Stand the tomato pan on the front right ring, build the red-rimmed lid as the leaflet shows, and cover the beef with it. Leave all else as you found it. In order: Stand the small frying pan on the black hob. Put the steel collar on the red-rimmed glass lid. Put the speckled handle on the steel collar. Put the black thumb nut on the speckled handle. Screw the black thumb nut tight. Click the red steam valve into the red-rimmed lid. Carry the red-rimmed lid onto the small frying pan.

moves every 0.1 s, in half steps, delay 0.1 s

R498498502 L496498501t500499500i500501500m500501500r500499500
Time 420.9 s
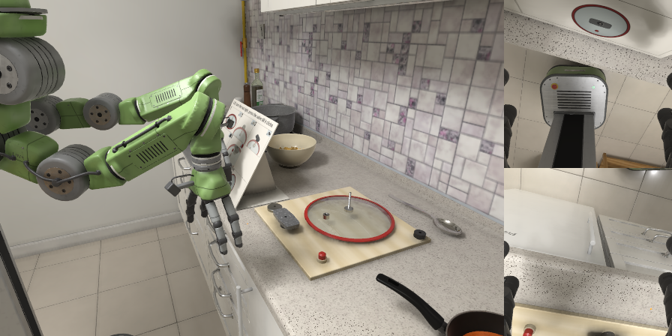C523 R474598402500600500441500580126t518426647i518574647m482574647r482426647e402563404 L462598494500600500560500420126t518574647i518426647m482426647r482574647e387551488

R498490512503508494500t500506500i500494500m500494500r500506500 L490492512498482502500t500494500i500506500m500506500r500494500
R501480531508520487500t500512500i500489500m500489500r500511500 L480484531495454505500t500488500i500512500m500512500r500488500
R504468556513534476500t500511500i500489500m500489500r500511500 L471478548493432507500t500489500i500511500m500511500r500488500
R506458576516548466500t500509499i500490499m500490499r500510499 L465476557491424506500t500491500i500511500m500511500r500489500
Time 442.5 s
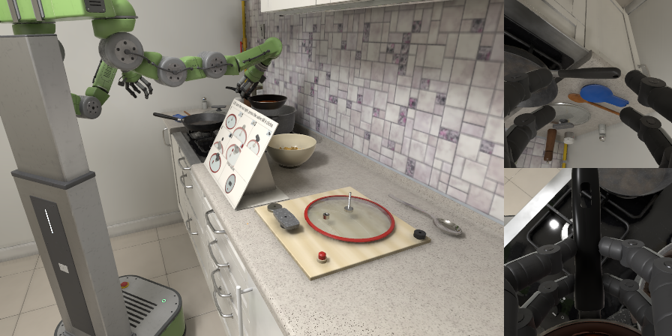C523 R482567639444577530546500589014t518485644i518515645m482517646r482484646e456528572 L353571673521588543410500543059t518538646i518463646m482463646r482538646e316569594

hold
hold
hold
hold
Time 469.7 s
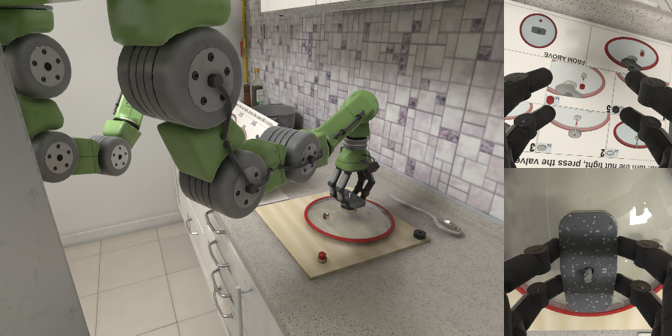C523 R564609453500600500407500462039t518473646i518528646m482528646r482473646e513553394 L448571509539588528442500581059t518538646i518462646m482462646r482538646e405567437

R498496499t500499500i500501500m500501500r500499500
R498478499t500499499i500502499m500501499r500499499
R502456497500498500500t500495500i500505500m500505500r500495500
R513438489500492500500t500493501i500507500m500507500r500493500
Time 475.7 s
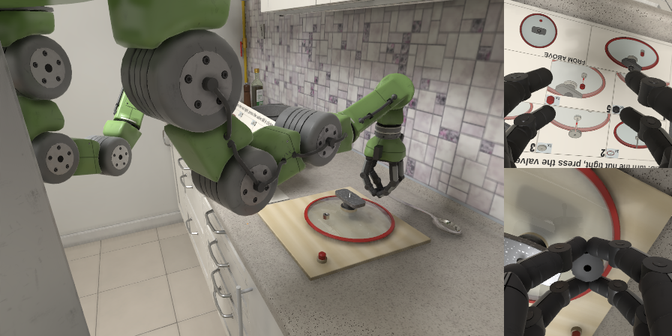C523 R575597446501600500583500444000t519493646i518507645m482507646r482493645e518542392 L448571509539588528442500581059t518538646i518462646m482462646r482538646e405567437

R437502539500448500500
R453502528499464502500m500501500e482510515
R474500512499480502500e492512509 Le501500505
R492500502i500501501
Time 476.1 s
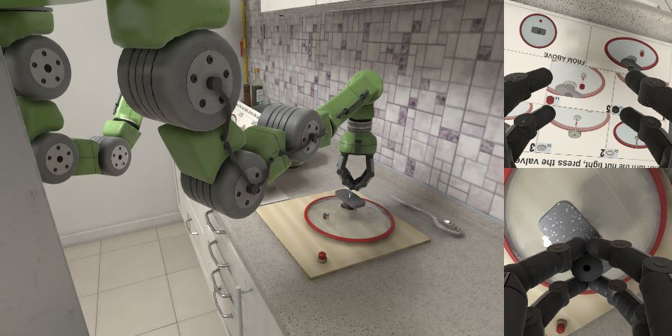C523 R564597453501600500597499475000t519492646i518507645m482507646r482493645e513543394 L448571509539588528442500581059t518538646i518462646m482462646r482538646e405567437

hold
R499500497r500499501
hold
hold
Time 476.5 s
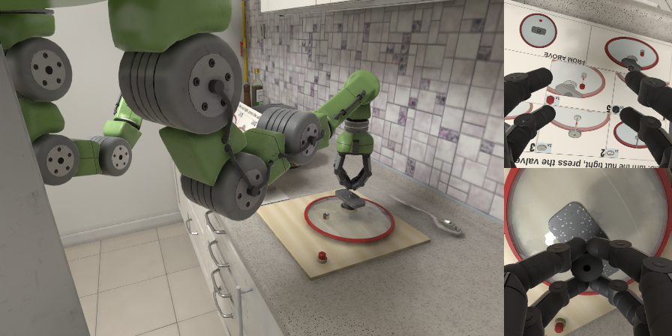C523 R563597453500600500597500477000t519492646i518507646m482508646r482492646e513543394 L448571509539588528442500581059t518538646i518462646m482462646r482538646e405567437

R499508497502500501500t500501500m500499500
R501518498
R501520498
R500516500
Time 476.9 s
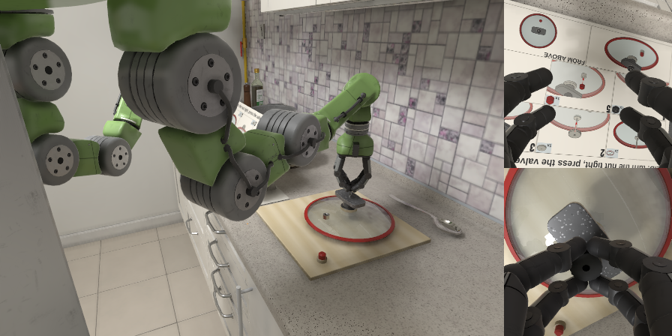C523 R563600453500600500597500477000t519492646i518507646m482508646r482492646e514545394 L448571509539588528442500581059t518538646i518462646m482462646r482538646e405567437

R498516499
R497514498
hold
R498502499
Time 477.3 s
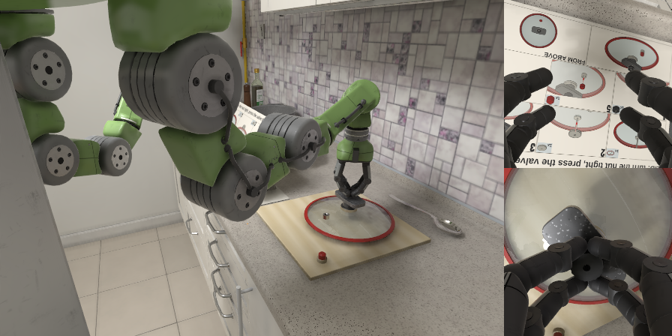C523 R564603453500600500597500476000t519492646i518508646m482508646r482492646e514546394 L448571509539588528442500581059t518538646i518462646m482462646r482538646e405567437

hold
hold
R498502499500544500500
R498502499500588500500
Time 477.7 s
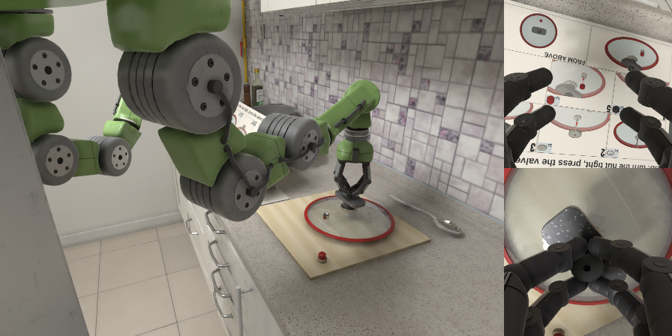C523 R564603454500600500594500466000t519492646i518508646m482508646r482492646e514547394 L448571509539588528442500581059t518538646i518462646m482462646r482538646e405567437

R498502499500608500500
R498502499500610500500
R498502499500610500500
R498502499500610500500
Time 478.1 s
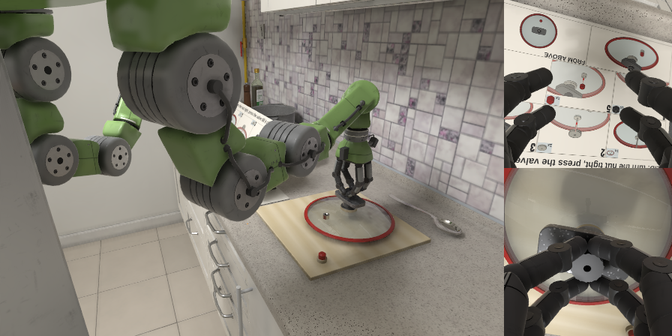C523 R563603453500600500544500410000t519492646i518508646m482509647r482493646e514551395 L448571509539588528442500581059t518538646i518462646m482462646r482538646e405567437

R498502499502610501500
R499502497502612501500
R499500497500610500500
R498500499499610502500
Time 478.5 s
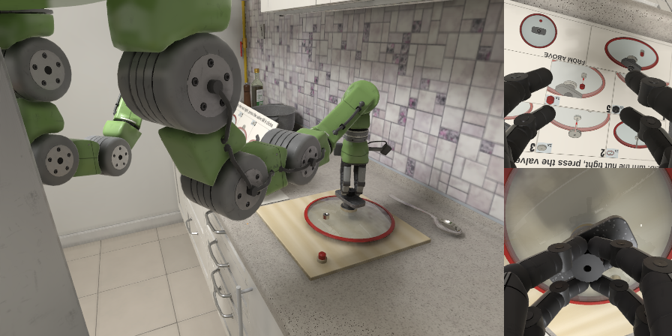C523 R563603453500600501467501406000t519492646i518508646m482509647r482493646e514555395 L448571509539588528442500581059t518538646i518462646m482462646r482538646e405567437

R500500500499610502500
R501500498500610500500
R499500497500610500500
R499500497500610500500
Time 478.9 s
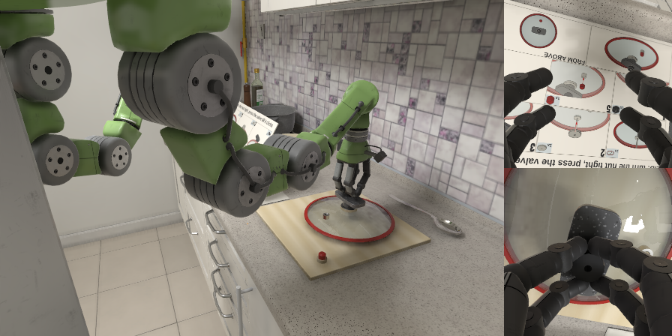C523 R563603454500600501410500457000t519492646i518508646m482509647r482493646e515558396 L448571509539588528442500581059t518538646i518462646m482462646r482538646e405567437

R499500497500610500500
R499500497500610500500
R499500497502610501500
R499500497502608501500
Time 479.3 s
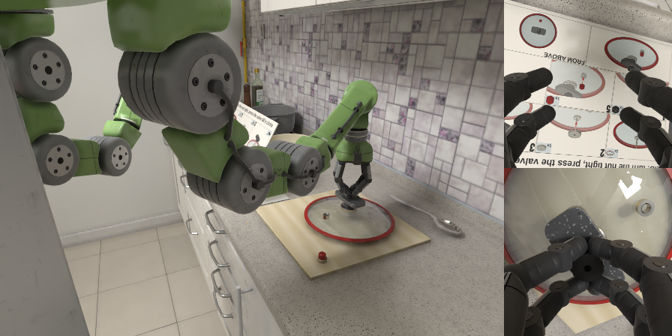C523 R563603454500600501406500534000t519492646i518508646m482509647r482493646e515561396 L448571509539588528442500581059t518538646i518462646m482462646r482538646e405567437

R499500497499608502500
R499500497499610502500
R499500497500610500500
R499500497500608500500
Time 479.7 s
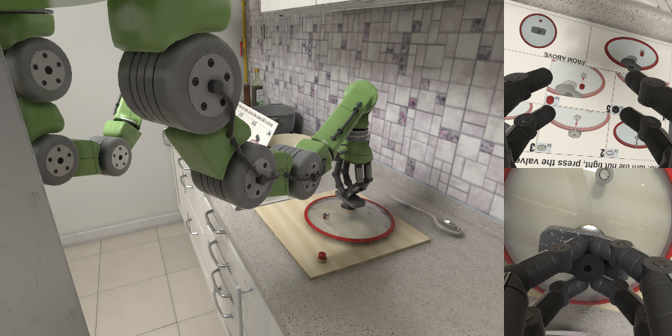C523 R563603454500600500458500591000t519492646i518508646m482509647r482493646e516564397 L448571509539588528442500581059t518538646i518462646m482462646r482538646e405567437

R499500497502608501500
R499500497502610501500
R499500497500610500500
R499500497500608500500
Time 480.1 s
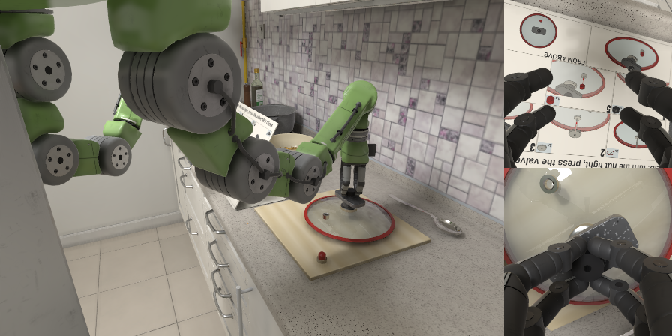C523 R564603454500600500534500594000t519492646i518508646m482509647r482493646e516566397 L448571509539588528442500581059t518538646i518462646m482462646r482538646e405567437

R499500497500608500500
R499500497502608501500
R499500497502610501500
R498500496500602500500
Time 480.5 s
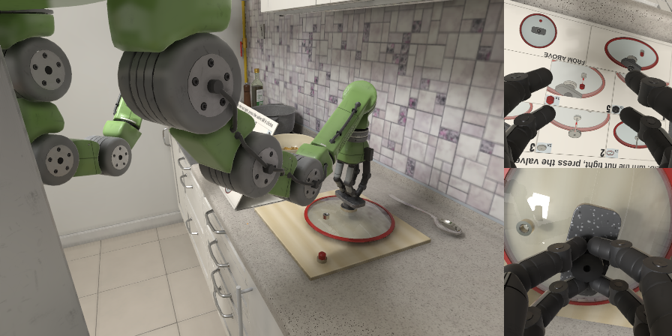C523 R564603454500600501591500542000t519492646i518508646m482509647r482492646e517567398 L448571509539588528442500581059t518538646i518462646m482462646r482538646e405567437

R498500496500566500500
hold
hold
hold
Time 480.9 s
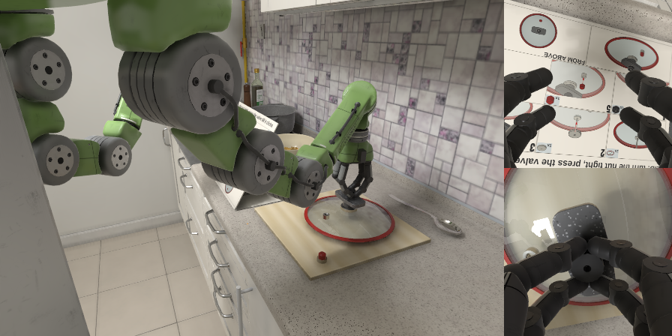C523 R564603454500600501599500514000t519492646i518508646m482509647r482492646e517568398 L448571509539588528442500581059t518538646i518462646m482462646r482538646e405567437

R499500497500486500500t499499500i500501500m500500499r500498500
R499500497500468500500t499495500i500505500m500504499r500495500
R499500497500434500500t499491500i500509500m500508500r500491500
R497500498500406500500t500491501i500509501m500509501r500491501
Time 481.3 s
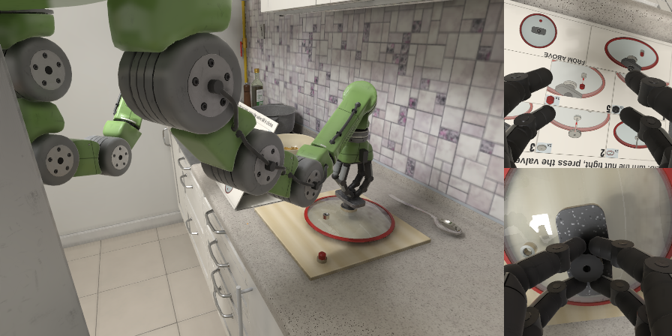C523 R564604454500600501593500537008t518487646i518512646m482512646r482488646e517567398 L448571509539588528442500581059t518538646i518462646m482462646r482538646e405567437

R497498498500392500500
R499496497501390498500i500503500
R499496497501388498500t500499500
R498498496498388499500e500484500
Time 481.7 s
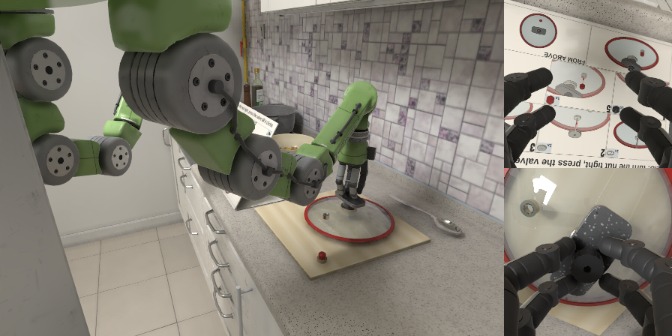C523 R564604454500600501539499592019t519482647i518517647m482518647r482482647e516566397 L448571509539588528442500581059t518538646i518462646m482462646r482538646e405567437

R497498498498390499500
R498498499500390500500
R499500497500390500500
R499498497500390500500
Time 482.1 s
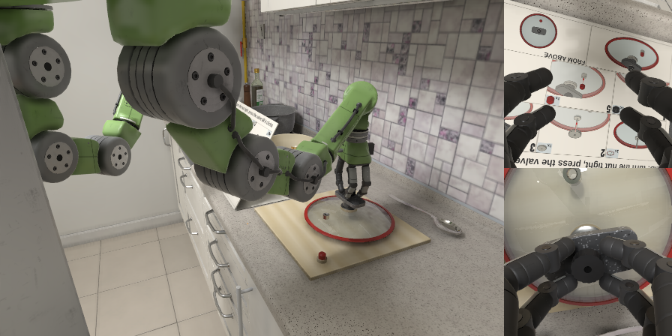C523 R564604454500600500462500592020t519482647i518518646m482518647r482482647e516564397 L448571509539588528442500581059t518538646i518462646m482462646r482538646e405567437

R499498497500390500500
R498498499501390498500
R497498498501390498500
R497498498500390500500
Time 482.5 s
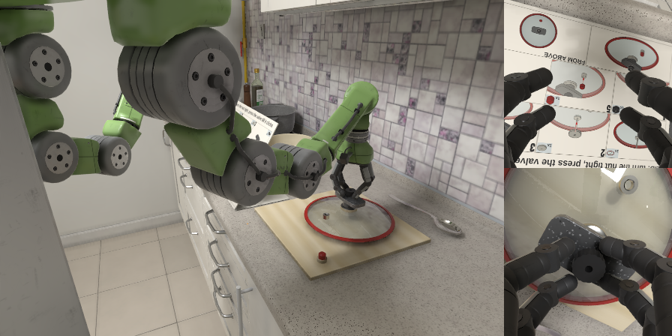C523 R564604454500600501407500537020t519482647i518518646m482518647r482482647e515562396 L448571509539588528442500581059t518538646i518462646m482462646r482538646e405567437

R498498496500390500500
R499498497501390498500
R499498497501390498500
R499498497500390500500
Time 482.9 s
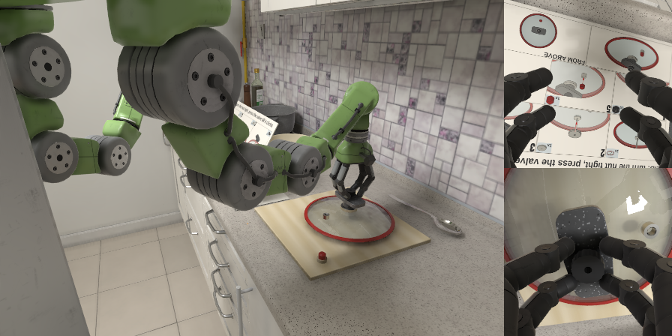C523 R563604454500600501409500459020t519482647i518518646m482518647r482482647e515559396 L448571509539588528442500581059t518538646i518462646m482462646r482538646e405567437

R499498497500390500500
R498498499501390498500
R498498499501390498500
R498498499501388498500
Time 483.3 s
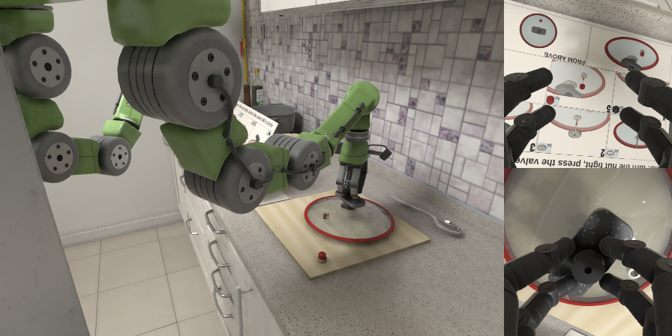C523 R564604454500600501456501410020t519482647i518518646m482518647r482482647e515557395 L448571509539588528442500581059t518538646i518462646m482462646r482538646e405567437

R498498496498388499500
R498498496498390499500
R498498499500390500500
R498498499503390499500
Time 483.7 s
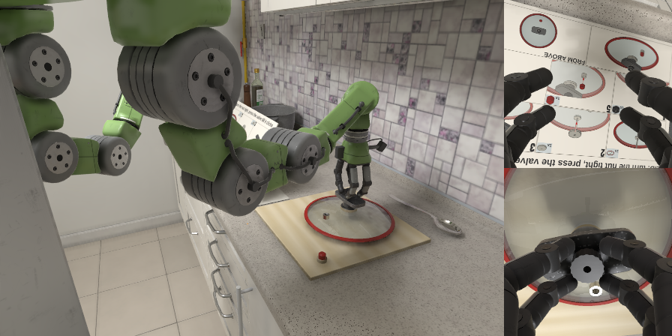C523 R563604453500600500534500406020t519482647i518518646m482518647r482482647e514554395 L448571509539588528442500581059t518538646i518462646m482462646r482538646e405567437

R499498497501390498500
R499498497500398500500
R499498497500434500500
R499498497500474500500
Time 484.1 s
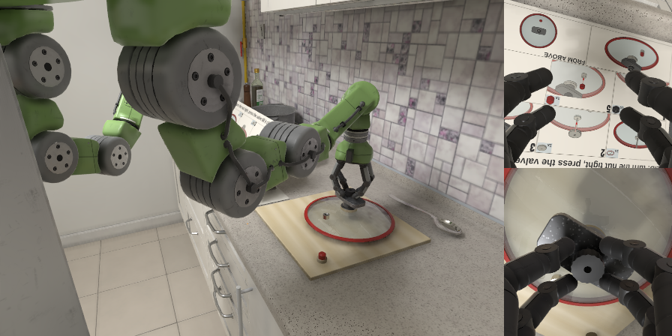C523 R564603454500600500590500457020t519482647i518518646m482518647r482482647e514550395 L448571509539588528442500581059t518538646i518462646m482462646r482538646e405567437

hold
hold
Rt500503500i500498500m500497500r500503500
Rt500505500i500495500m500495500r500505500
Rt500505500m500495500r500505500
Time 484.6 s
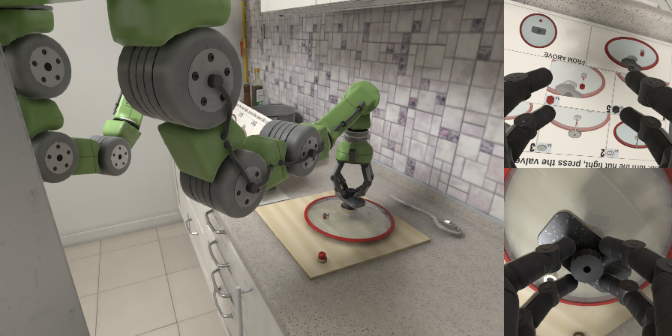C523 R564604454500600500591500458015t519485647i518516646m482516647r482484647e514550395 L448571509539588528442500581059t518538646i518462646m482462646r482538646e405567437

Rt500505500i500495500m500494500r500505500
Rt500504500i500495500r500505500
Rt500505498i500494498m500493497r500507497
Rt500510495i500486494m500486493r500514493
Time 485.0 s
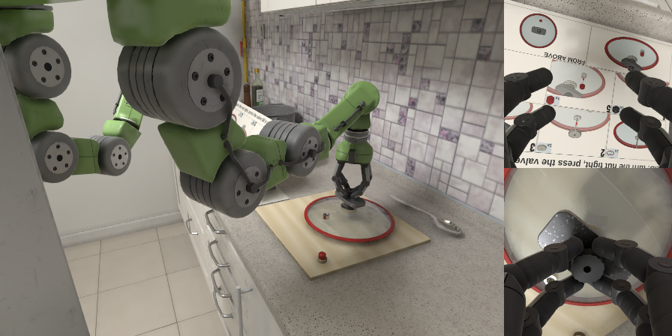C523 R564604454500600500591500458005t519490647i518510646m482510647r482490647e514550395 L448571509539588528442500581059t518538646i518462646m482462646r482538646e405567437

Rt500513494i500482491m500481491r500519491
Rt500512494i500482491m500483491r500518491
Rt499511495m500484492r500517492
Rt499509496m500487494r500514494
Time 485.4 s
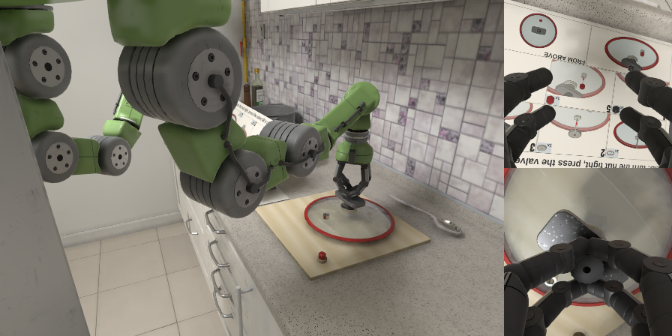C523 R564604453500600500591500458000t519496644i518504644m482502643r482496644e514550394 L448571509539588528442500581059t518538646i518462646m482462646r482538646e405567437

Rt499506498i500489495m500490496r500511495
R498496499500508500500t499504498i500492496m500493497r500508496
R498496499500546500500t499502499i500494498m500496498r500505498e501492503 Le501502503
R498496499500588500500t499501500i500496499m500498499r500503499
R498496499500608500500t499500500i500498500m500499500r500501500
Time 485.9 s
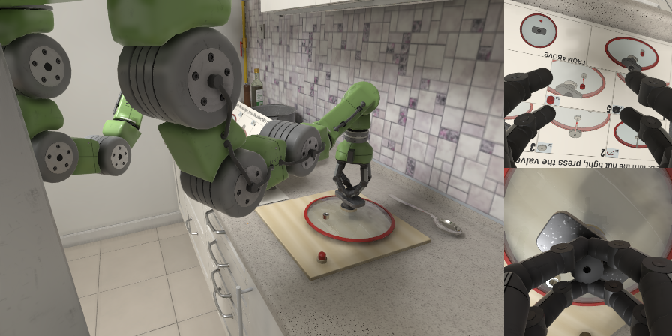C523 R564604453500600500580500440000t519495645i518505645m482503644r482496644e514549395 L448571509539588528442500581059t518538646i518462646m482462646r482538646e405567437

R498498499500612500500t499500500i500499499m500501500r500499500
R499498497500614500500t499499500i500499499m500501500r500499500
R499498497500614500500i500500499m500502500
R499498497500614500500i500500501m500502501r500498501
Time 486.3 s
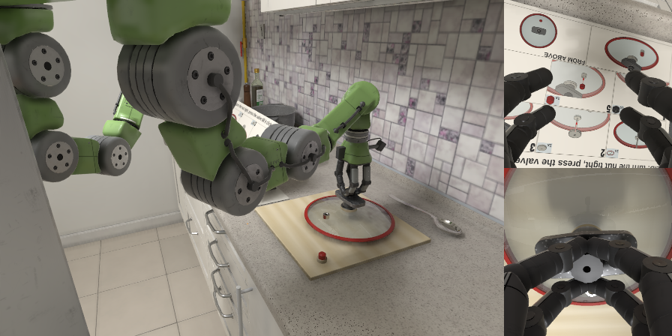C523 R564604454500600500511500401000t519493645i518506645m482505645r482495645e514553395 L448571509539588528442500581059t518538646i518462646m482462646r482538646e405567437

R499498497500614500500i500501501
R499498497500614500500t500499500m500502501
R499498497500614500500
R499498497500614500500m500502501r500498501
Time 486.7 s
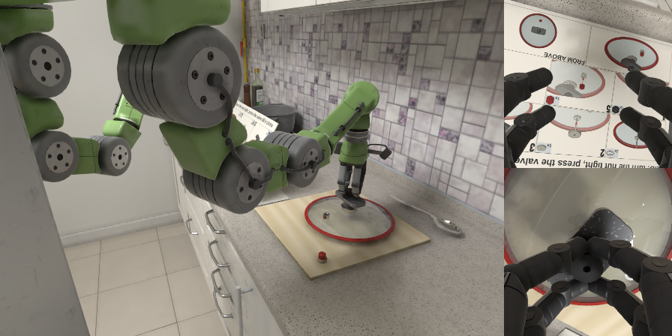C523 R564604454500600500435500424000t519492645i518507646m482505645r482495645e515557395 L448571509539588528442500581059t518538646i518462646m482462646r482538646e405567437

R499498497500614500500t499500501
R498498496500614500500
R498498496500614500500
R499498497502614501500i500501500
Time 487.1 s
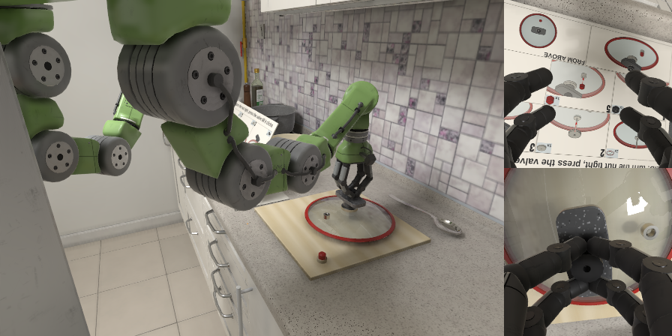C523 R564604454501600500400501496000t519492646i518507646m482506645r482494645e515560396 L448571510539588528442500581059t518538646i518462646m482462646r482538646e405567437

R499498497502614501500m500502501
R498498496499614502500
R497498498499614502500
R497498498502614501500
